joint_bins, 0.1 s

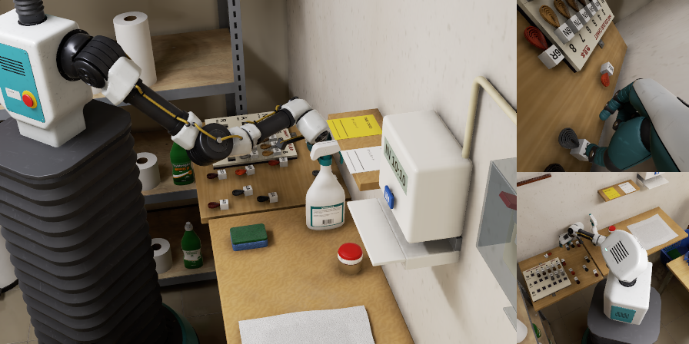R joints 18 40 66 67 -56 -72, 506 -510 873, 24 -20 -95, 75 66 5, 22, tips 15 21 124, 15 72 125, 6 44 74, -10 41 65, -22 40 59. Torso joints 454. Base. Camera -1058 -1338 2092, 67 46 -58, 53 -85 -5

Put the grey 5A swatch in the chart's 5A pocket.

130 127 122 130 129 123 59 128 128 128 128 128 128 128 128 128 128 128 128 128 128 128 128 128 128 128
